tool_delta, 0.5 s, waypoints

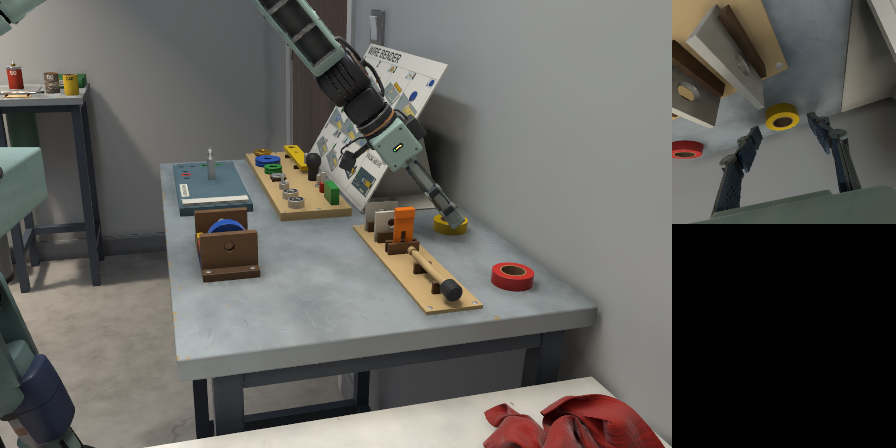R 193 352 1039, 64 77 7, -11 0 99, 80. Base. Camera 392, 1 35 94, 100 -2 0

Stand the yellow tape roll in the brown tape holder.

R509499510500500500491
